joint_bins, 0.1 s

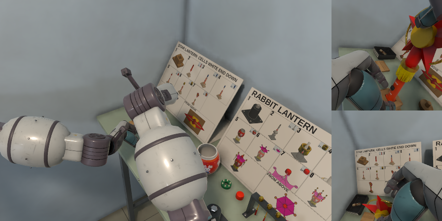R joints 50 14 -44 103 7 -73 94, 768 109 242, 32 62 -72, 89 -46 1, 58, tips 21 18 153, 30 97 154, 6 97 154. L joints 58 44 -79 103 -6 -62 151, 747 137 67, 59 -49 -65, -64 -77 0, 20, tips 21 -29 153, 22 -86 155, 9 -53 91. Torso joints 546. Base. Camera 156 -290 770, 69 39 -61, 49 -87 0

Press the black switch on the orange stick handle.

128 131 131 134 131 124 126 126 128 128 128 128 128 128 128 128 128 127 125 130 133 128 114 129 42 128 128 128 128 128 128 128 127 129 128 128 128 128
